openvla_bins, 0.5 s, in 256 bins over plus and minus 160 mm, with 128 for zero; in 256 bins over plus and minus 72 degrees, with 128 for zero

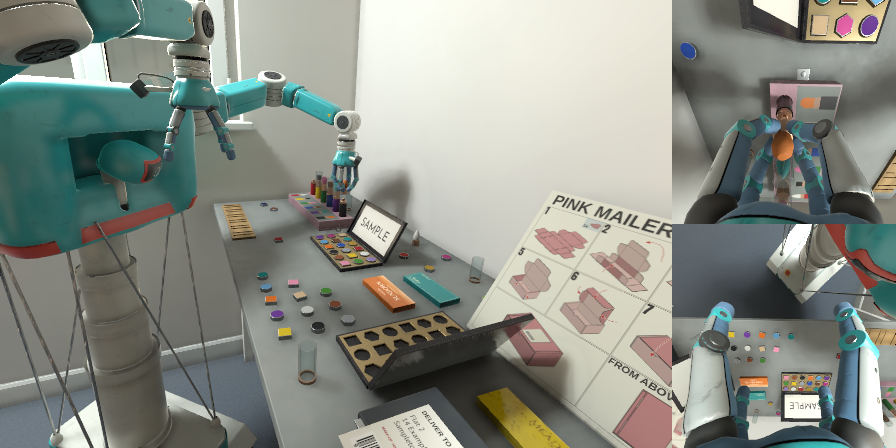R -261 -140 661, -4 94 33, 37 -29 88, 126, tips 0 -73 123, 72 0 123, 0 72 123, -72 0 123. L 28 -122 1170, -4 94 34, -37 31 -88, 15, tips 0 13 122, 14 0 123, 0 -15 123, -14 0 122. Base. Camera 402, 4 -94 -33

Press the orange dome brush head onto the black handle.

128 128 128 128 128 128 255 128 128 128 128 128 128 128 128 128 128 128 128 126 143 133 129 128 128 1 128 128 128 128 128 128 128 128 128 128 128 128 128 128 128
